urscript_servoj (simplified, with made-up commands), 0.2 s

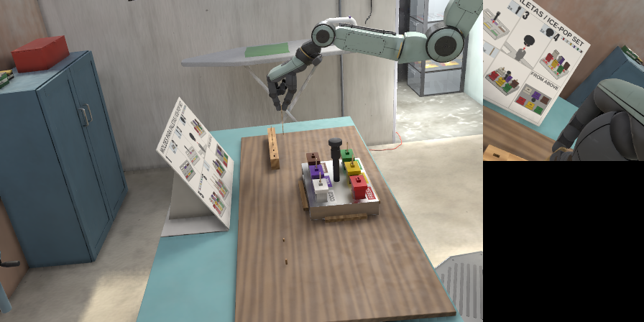R joints -10 20 84 2 -61 -3, 726 140 207, 11 2 -99, 97 22 11, 0, tips 20 46 148, 23 62 150, 8 53 77, -14 50 69. Torso joints 827. Base. Camera 205 1487 724, 41 -80 -44, -91 -40 -12
servoj([-0.1743, 0.3482, 1.4747, 0.0345, -1.0674, -0.0486])
rq_move(255)
set_thumb([0.020, 0.046, 0.148])
set_index([0.023, 0.062, 0.150])
set_middle([0.008, 0.053, 0.077])
set_ring([-0.014, 0.050, 0.069])
set_torso([0.827])
set_base([0.000, 0.000, 0.0000])

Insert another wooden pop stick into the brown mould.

servoj([-0.2607, 0.2879, 1.6075, -0.0281, -1.1474, 0.0428])
set_thumb([0.021, 0.054, 0.146])
set_index([0.024, 0.052, 0.147])
set_middle([0.008, 0.054, 0.076])
set_ring([-0.014, 0.051, 0.068])
set_base([0.000, 0.000, -0.0001])
